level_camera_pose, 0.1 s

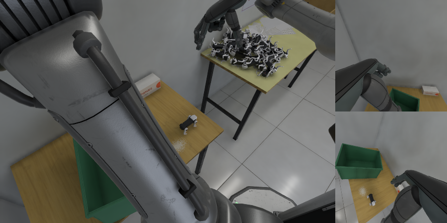R 170 376 594, 15 99 -7, -96 17 24, 114, tips 18 -13 147, 28 125 148, 8 124 149, -12 48 79, -25 47 71. L -163 199 286, 9 86 50, 91 13 -39, 114, tips 18 13 147, 25 -124 148, 5 -125 149, -15 -125 145, -33 -123 122. Camera 936, -2 79 62, 100 2 0
R542594398515599493404517524114t500500500i500500500m500500500r500500500l500500500 L459550321509586550591513461114t500500500i500500500m500500500r500500500l500500500

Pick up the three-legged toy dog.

R541598399515599493405516526113t500506501i500495501m500498500
